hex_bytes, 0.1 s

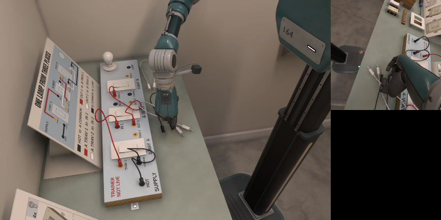R 42 707 648, 19 92 35, -6 37 -93, 13, tips 18 28 106, 17 67 108, 7 44 74, -10 40 66, -21 39 59. Base. Camera 787, 1 72 69, 100 -1 0

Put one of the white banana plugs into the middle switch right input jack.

8317D78666BA8407D7DCA800800800800800800800800800800800800800800800800800800
